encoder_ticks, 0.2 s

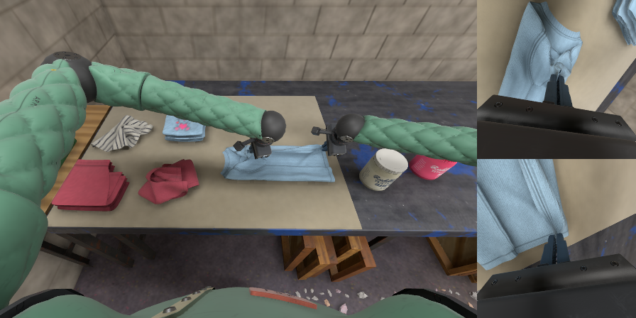R joints 69 66 -94 118 47 -62 156, 698 -357 874, 41 -2 -91, 91 -2 41, 4. L joints 84 20 -106 115 55 -90 24, 647 -57 925, 38 17 -91, 89 21 41, 2. Torso joints 765. Base. Head 0 52. Camera 139 -5 1517, 62 0 -79, 0 -100 0
2831,2800,978,3395,2587,1339,3818,4,2999,2277,841,3360,2673,1027,2326,2,765,0,0,2048,2047,2634

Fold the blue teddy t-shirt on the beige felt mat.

2815,2810,977,3412,2535,1355,3849,6,2980,2264,829,3374,2639,992,2408,0,764,0,0,2048,2047,2634
